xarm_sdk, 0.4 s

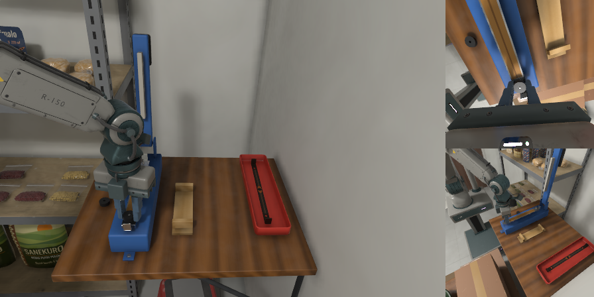R 513 204 88, -1 0 -100, 97 -25 -1, 24. Base. Camera 636 -306 575, 12 84 -53, 99 -10 7
arm.set_servo_cartesian([513.0, 203.7, 87.6, -179.6, 0.0, 75.6])
arm.set_gripper_position(189)
base.move(0.0, 0.0, 0.0)

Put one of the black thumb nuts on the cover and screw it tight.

arm.set_servo_cartesian([513.8, 203.2, 87.5, -179.7, 0.5, 42.9])
arm.set_gripper_position(143)
base.move(-0.2, 0.0, 0.0)
